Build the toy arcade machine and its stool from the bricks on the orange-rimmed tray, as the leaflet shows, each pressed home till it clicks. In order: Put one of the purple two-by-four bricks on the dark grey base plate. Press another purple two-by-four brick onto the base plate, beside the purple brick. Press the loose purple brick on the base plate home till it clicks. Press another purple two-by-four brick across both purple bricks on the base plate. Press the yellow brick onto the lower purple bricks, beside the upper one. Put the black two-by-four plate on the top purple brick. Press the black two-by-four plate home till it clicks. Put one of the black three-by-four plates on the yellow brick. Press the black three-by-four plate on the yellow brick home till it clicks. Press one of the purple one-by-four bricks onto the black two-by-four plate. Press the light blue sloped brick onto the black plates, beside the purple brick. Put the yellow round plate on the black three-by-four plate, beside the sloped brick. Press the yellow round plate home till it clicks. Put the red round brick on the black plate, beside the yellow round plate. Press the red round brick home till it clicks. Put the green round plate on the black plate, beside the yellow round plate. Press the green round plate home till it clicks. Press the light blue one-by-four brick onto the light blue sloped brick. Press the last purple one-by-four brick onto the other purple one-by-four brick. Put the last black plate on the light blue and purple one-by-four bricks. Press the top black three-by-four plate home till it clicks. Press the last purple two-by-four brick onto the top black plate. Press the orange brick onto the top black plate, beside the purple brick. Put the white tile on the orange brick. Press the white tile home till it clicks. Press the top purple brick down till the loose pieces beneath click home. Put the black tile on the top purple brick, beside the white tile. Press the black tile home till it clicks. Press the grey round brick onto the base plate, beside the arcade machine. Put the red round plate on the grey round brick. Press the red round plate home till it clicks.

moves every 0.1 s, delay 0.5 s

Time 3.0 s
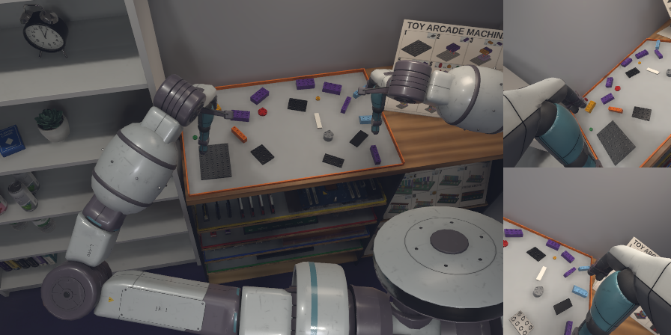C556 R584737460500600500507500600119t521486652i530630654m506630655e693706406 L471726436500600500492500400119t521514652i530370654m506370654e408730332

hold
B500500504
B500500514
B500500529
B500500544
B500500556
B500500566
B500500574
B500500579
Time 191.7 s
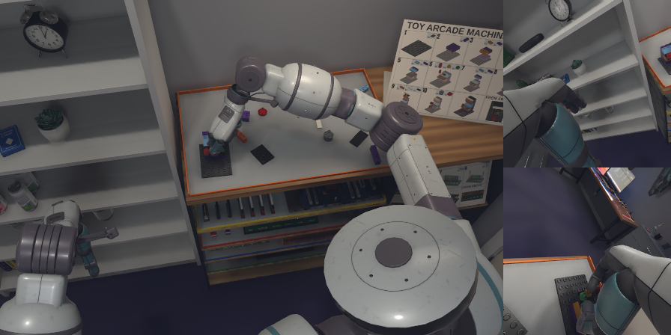C556 R478774456489598516437506422008t525538633i526579636m508554590e602749453 L407726355500600500547500412119t521514652i530370654m506370654e410730234

R500507500
R500509500
R500508500
Ri499501501
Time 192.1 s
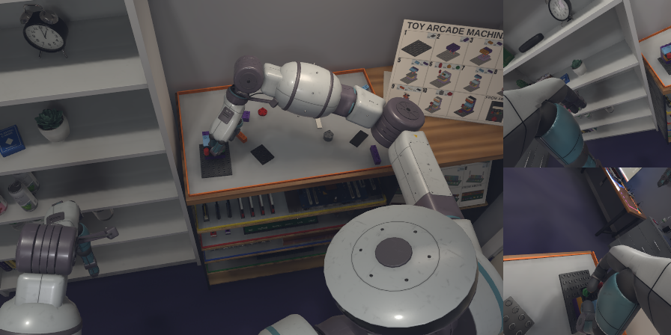C556 R479774457493598520437512423008t525538633i526579635m508554593e602747454 L407726355500600500547500412119t521514652i530370654m506370654e410730234

R500506501
hold
Ri499503503
hold
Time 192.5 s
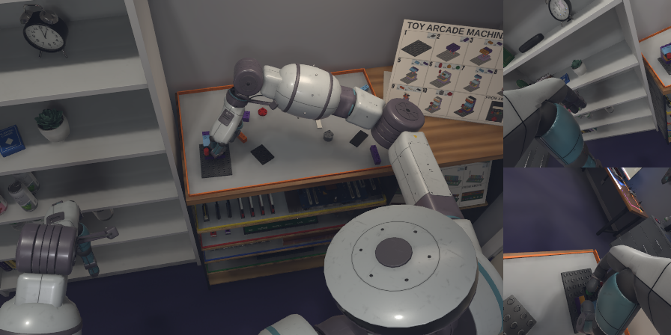C556 R479776457494598521437512423007t525538633i527577634m508554593e603748454 L408725355500600500547500412119t521514652i530370654m506370654e410730234

Ri499504504
R499506501
R498507501
R497507501i499505504
hold
Ri498507505
hold
Ri498508505
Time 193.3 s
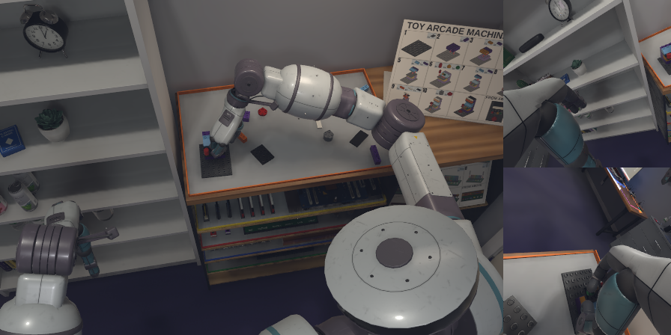C556 R479776457493598521437512423007t525538633i527577634m508554593e603748454 L408725355500600500547500412119t521514652i530370654m506370654e410730234

Ri498508505
Ri498509505
hold
hold
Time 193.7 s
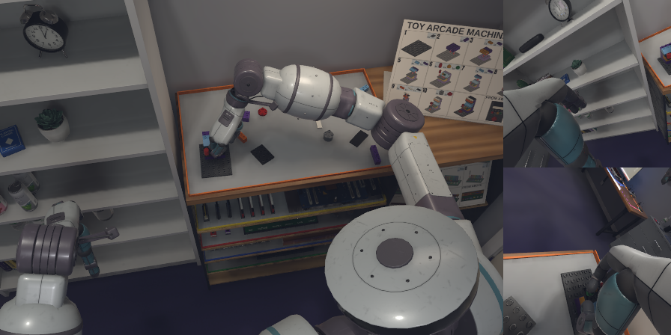C556 R479776457493598521437512423007t525538633i527576634m508554593e602748453 L408725355500600500547500412119t521514652i530370654m506370654e410730234

Ri498509505
R498507501
R497507501i498509505
R496507501i498510505
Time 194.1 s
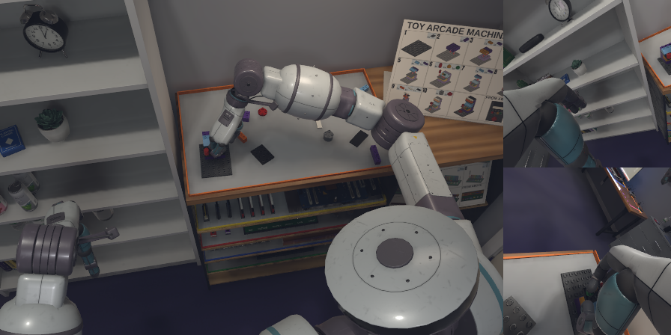C556 R479776457493598520437512423007t525538633i526577635m508554593e602748453 L408725355500600500547500412119t521514652i530370654m506370654e410730234

R496507501
R496506501
hold
R497507501i498510505
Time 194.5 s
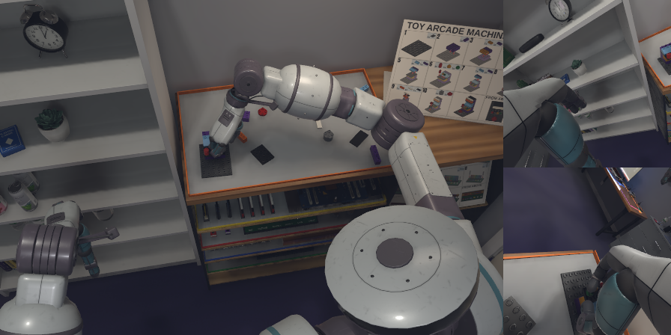C556 R479776457493598520437512423007t525538633i526578635m508554593e602748453 L408725355500600500547500412119t521514652i530370654m506370654e410730234

hold
hold
hold
R497507501
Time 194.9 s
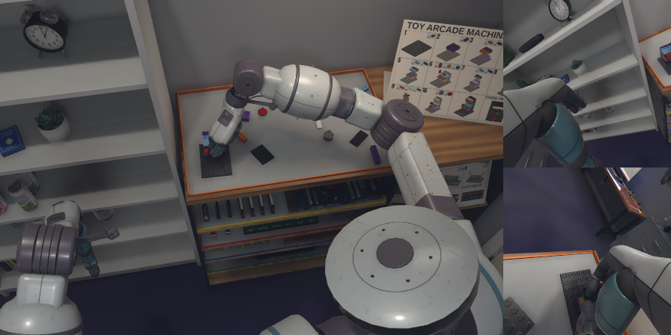C556 R478776457493598520437512423008t525538633i526578635m508554593e602748453 L408725355500600500547500412119t521514652i530370654m506370654e410730234

R496507501
Ri498510506
R496506501
R496507501
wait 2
R498500501
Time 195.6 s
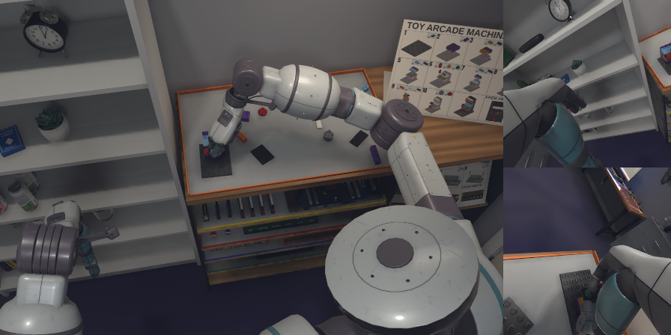C556 R478776456493598521437512423008t525538633i526578635m508554593e601748453 L408725355500600500547500412119t521514652i530370654m506370654e410730234

R497499501i497511505
R496501501
Ri501497498
Ri501496498
Ri501494497
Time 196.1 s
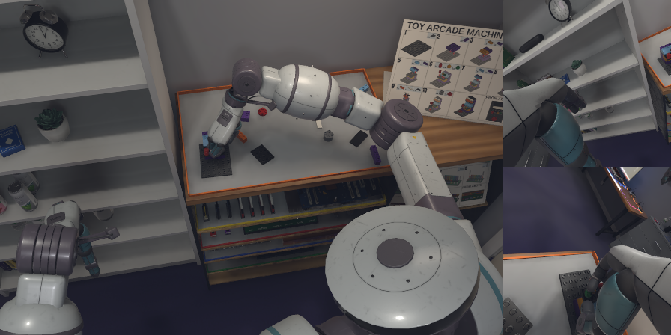C556 R478776456493598521437512423008t525538633i526578635m508554593e601748453 L408725355500600500547500412119t521514652i530370654m506370654e410730234

Ri501495497
R500496500i501495498
R500491500t500502500
R500485500t499498499i500498499
